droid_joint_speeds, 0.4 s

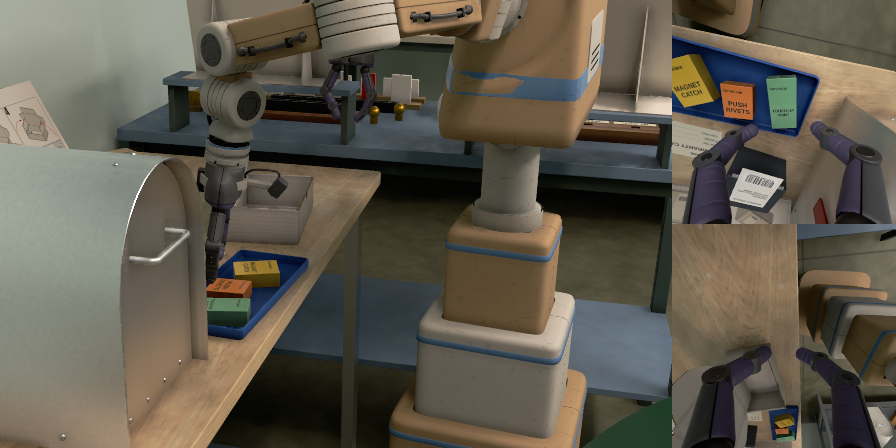R joints 106 22 -104 109 -69 10 -2, 358 -128 176, 0 14 -99, -100 0 0, 28, tips 0 -23 146, 0 22 147. L joints 106 79 -120 105 -68 -6 44, 326 512 96, 13 3 -99, -34 94 -1, 61, tips 0 39 146, 0 -38 146. Torso joints 536. Base. Camera -248 1589 580, 32 -89 -33, -94 -35 2

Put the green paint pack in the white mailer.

[0.00, 0.00, 0.00, 0.00, 0.00, 0.00, 0.00, 0.78, 0.000, 0.000, 0.000, 0.000, 0.000, 0.000, -0.09, -0.06, -0.03, -0.05, 0.08, -0.01, 0.01, 0.53, 0.000, -0.003, 0.001, 0.000, 0.004, 0.000, 0.000, 0.000, 0.000, 0.000]
